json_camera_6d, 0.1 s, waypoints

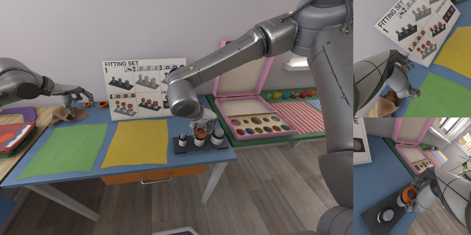R 99 58 537, 0 74 67, 85 -35 39, 48, tips 13 19 134, 25 83 136, 7 83 136, -11 44 71. L -420 -37 586, 0 74 67, -38 62 -69, 67, tips 12 -10 134, 26 -93 136, 7 -93 135, -11 -44 71. Base. Head -8 42. Camera 1249, 0 -74 -67
{"right": {"position": [0.099, 0.058, 0.537], "rotation": [-0.528, -0.570, 0.630, 0.849, -0.352, 0.394], "gripper": 0.048, "thumb": [0.013, 0.019, 0.134], "index": [0.025, 0.083, 0.136], "middle": [0.007, 0.083, 0.136], "ring": [-0.011, 0.044, 0.071]}, "left": {"position": [-0.420, -0.037, 0.586], "rotation": [0.927, 0.251, -0.280, -0.376, 0.622, -0.687], "gripper": 0.067, "thumb": [0.012, -0.010, 0.134], "index": [0.026, -0.093, 0.136], "middle": [0.007, -0.093, 0.135], "ring": [-0.011, -0.044, 0.071]}, "base": [0.000, 0.000, 0.000], "head": [-0.139, 0.731]}

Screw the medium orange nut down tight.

{"right": {"position": [0.100, 0.056, 0.536], "rotation": [-0.928, -0.253, 0.274, 0.373, -0.622, 0.688], "gripper": 0.049, "thumb": [0.013, 0.019, 0.134], "index": [0.025, 0.083, 0.136], "middle": [0.007, 0.083, 0.136], "ring": [-0.011, 0.044, 0.070]}, "left": {"position": [-0.419, -0.038, 0.586], "rotation": [0.925, 0.253, -0.282, -0.379, 0.619, -0.688], "gripper": 0.067, "thumb": [0.011, -0.009, 0.134], "index": [0.026, -0.093, 0.136], "middle": [0.007, -0.093, 0.135], "ring": [-0.011, -0.044, 0.070]}, "base": [0.000, 0.000, 0.001], "head": [-0.136, 0.730]}
